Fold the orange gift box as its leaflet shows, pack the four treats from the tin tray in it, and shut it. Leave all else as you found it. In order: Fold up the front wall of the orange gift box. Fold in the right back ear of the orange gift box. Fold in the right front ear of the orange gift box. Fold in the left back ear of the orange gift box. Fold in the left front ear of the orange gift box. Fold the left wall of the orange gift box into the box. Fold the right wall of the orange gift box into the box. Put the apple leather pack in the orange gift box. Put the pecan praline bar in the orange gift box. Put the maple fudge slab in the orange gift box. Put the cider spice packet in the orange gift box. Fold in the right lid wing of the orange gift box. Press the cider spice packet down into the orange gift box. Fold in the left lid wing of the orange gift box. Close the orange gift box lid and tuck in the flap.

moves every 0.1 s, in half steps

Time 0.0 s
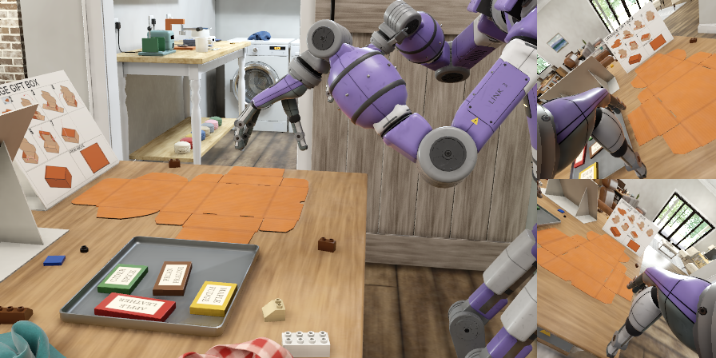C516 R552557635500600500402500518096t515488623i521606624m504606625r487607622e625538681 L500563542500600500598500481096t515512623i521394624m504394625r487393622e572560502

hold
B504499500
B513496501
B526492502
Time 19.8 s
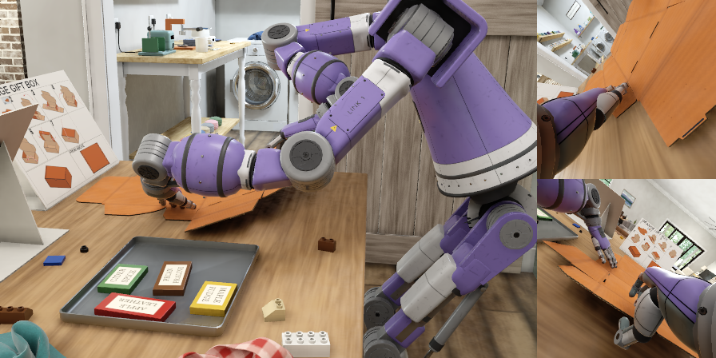C516 R511591595480598502403480510027t516518606i516576608m506543574r490540566e507527652 L444617561485599505489503401030t555396574i527357597m505346602r482355598e516567521

R467522521 L510510501
R473516514e501490516 L511490507
R483508509 L513472509484506497500i500504504
R494504504 L517460511488508495500i500499499m509515511
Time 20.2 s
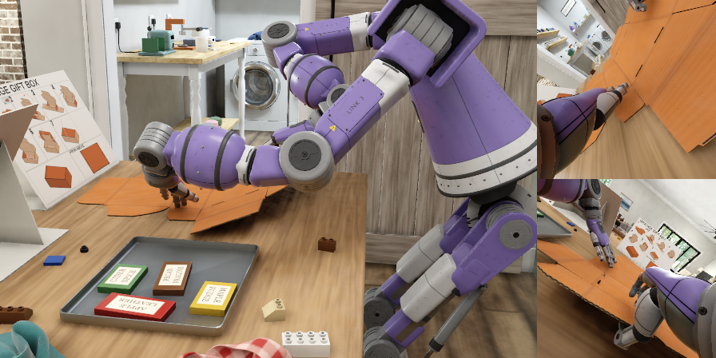C516 R505595599477597502403477511027t516518606i516576608m506543574r490540566e507525655 L445612563486599501488499401020t555396574i526362602m513360614r482355598e515567521

R502512502500500496500 L534466521495516488500i500496496m507510506
R506524504499500492500e507522515 L551478534505524482500i500497497m497494496
R506528506499500490500e512534525 L563488537511524481500i500498498m492485488
R506526506499500490500e512528525 L571490533511520483500i500499499m490484487
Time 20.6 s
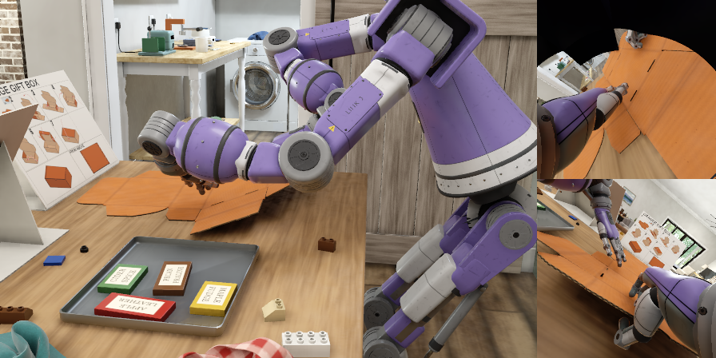C516 R507599599482598502402482511027t516518606i516576608m506543574r490540566e509529658 L457607570498600506473505404025t556396574i527358598m510354609r482355598e515568521

R508528503499500490500e512528525 L584490518507514487500i500498498m493490491
R508528503497500490500e516532527 L586496501m496495495
R506526504497500490500e514526523 L568530495500502496500
R504520506499500492500 L538560495
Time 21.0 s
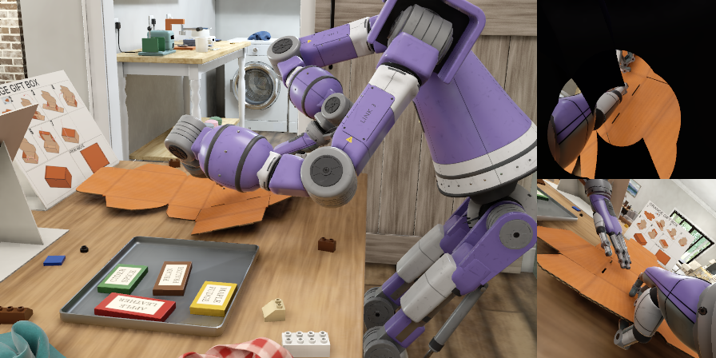C516 R508604600489599501401489511028t516518606i516577608m506543574r490540566e512535663 L473610571503600508468508405029t555396574i527356597m504347602r482355598e525573517

R502516504500500494500t500499500 L516566497
R502512504500500496500 L504558496
L499546492i500501501
R500502500500500498500 L499540490m501503504r501503503
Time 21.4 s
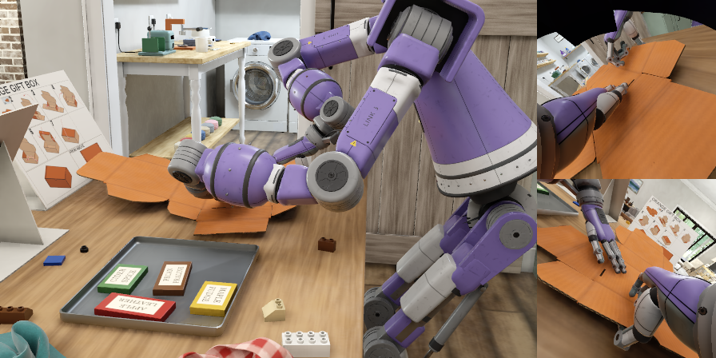C516 R509607601491600501401491511028t516517607i516576608m506543574r490540566e513537664 L473619570503599511468512406034t555396574i527353592m504341595r482353595e528576517

L499536490m501504505r501504504
L499532492492500501500i500506508r501503504
Rt500501499 Li499507509m500507509r500505505
L501522492m500508511r500506507
